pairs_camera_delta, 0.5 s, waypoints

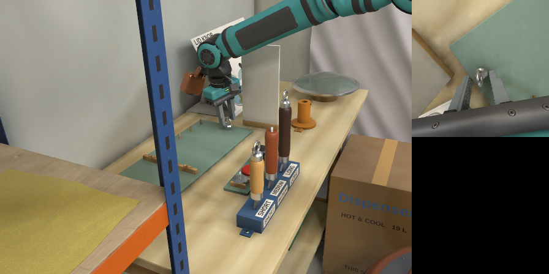R 67 -59 1248, 18 84 51, -77 45 -46, 32. Camera 545, -6 -90 -44

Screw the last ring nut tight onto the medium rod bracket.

position x=+1 y=+6 z=+2 grip=-32
